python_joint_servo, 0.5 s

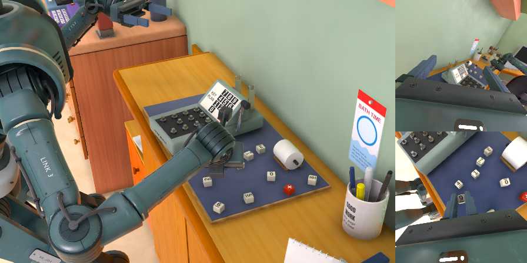R joints 14 61 -10 108 -86 75 -47, 435 -284 835, 24 60 -76, 93 -37 0, 18. L joints 6 44 9 138 -101 48 -6, 426 172 1039, 68 -73 -7, -73 -68 7, 110. Torso joints 300. Base. Camera 127 -1144 1524, 25 80 -55, 95 -32 -4
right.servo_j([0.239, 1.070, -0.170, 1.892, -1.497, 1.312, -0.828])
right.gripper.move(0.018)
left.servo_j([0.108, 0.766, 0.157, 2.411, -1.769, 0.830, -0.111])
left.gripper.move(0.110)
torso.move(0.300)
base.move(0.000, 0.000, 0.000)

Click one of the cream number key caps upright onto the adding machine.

right.servo_j([0.409, 0.920, -0.355, 2.143, -1.956, 1.280, -0.103])
right.gripper.move(0.011)
left.servo_j([0.109, 0.766, 0.157, 2.411, -1.769, 0.830, -0.109])
